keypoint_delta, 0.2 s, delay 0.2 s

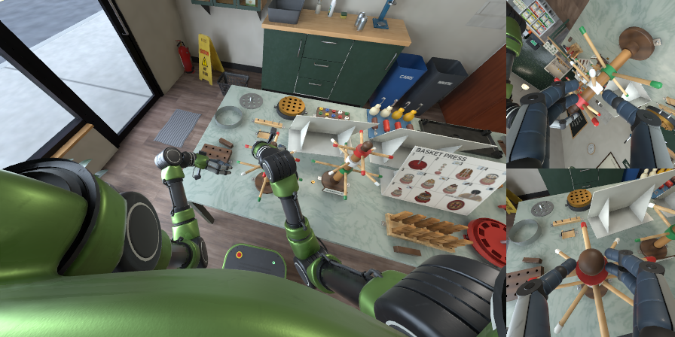R 78 549 422, 32 66 68, 91 -1 -41, 41, tips 0 -30 145, 12 29 146, -12 29 146. L -111 639 375, 93 35 -8, -17 63 75, 34, tips 0 26 145, 12 -25 147, -12 -25 147. Base. Camera 898, 0 86 50, 100 0 0

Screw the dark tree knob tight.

R575499497359499459353500551i500500500m500500500 L500500500499503504501498498t500500500i500500500m500500500 B500500500
